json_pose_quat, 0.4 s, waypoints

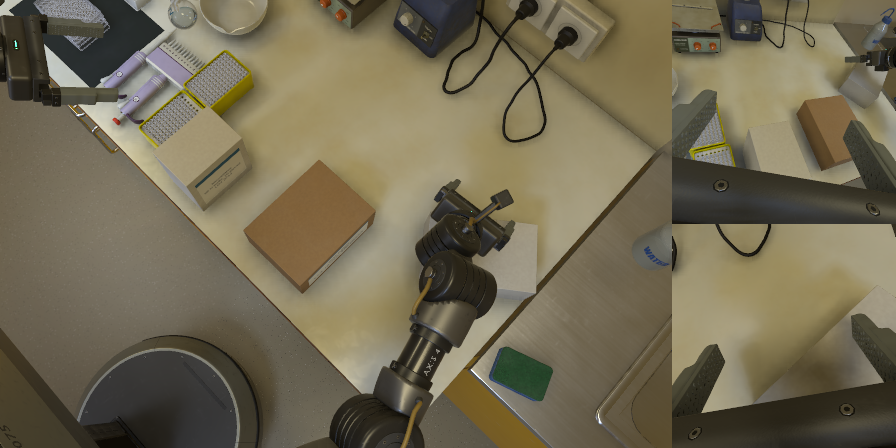R 843 -253 119, 72 5 -70, 7 -100 0, 110. L 515 267 367, 78 -43 -45, -45 -89 8, 110. Camera 421 -295 1060, 22 21 -95, 70 -71 1
{"right": {"position": [0.843, -0.253, 0.119], "rotation": [0.016, -0.920, -0.032, -0.390], "gripper": 0.110}, "left": {"position": [0.515, 0.267, 0.367], "rotation": [0.154, 0.834, -0.175, 0.499], "gripper": 0.110}}

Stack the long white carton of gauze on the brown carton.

{"right": {"position": [0.879, -0.323, 0.120], "rotation": [0.017, -0.920, -0.036, -0.390]}, "left": {"position": [0.516, 0.268, 0.367]}}
